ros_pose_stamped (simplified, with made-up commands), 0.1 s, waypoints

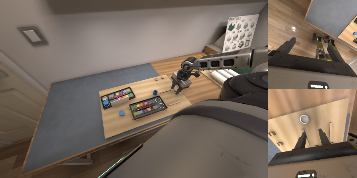R 267 -498 58, 0 0 -100, -96 27 0, 43. L 300 300 321, 0 0 -100, 0 -100 0, 110. Base. Head -34 50. Camera 104 -43 534, 53 -36 -77, -56 -83 0
right_pose: {position: {x: 0.2665, y: -0.4976, z: 0.0578}, orientation: {x: -0.606, y: 0.795, z: 0.001, w: 0.001}}
right_gripper: {position: 0.0428}
left_pose: {position: {x: 0.2998, y: 0.3000, z: 0.3210}, orientation: {x: 1.000, y: 0.000, z: 0.001, w: 0.000}}
left_gripper: {position: 0.1100}
base: {forward: 0.0000, left: 0.0000, turn_left: 0.000}
head: {pan: -0.598, tilt: 0.872}

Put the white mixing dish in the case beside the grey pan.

right_pose: {position: {x: 0.2711, y: -0.5441, z: 0.0511}, orientation: {x: -0.613, y: 0.790, z: 0.000, w: 0.000}}
left_pose: {position: {x: 0.2999, y: 0.3000, z: 0.3210}, orientation: {x: 1.000, y: 0.000, z: 0.000, w: 0.000}}
base: {forward: 0.0002, left: -0.0004, turn_left: 0.000}
head: {pan: -0.586, tilt: 0.870}
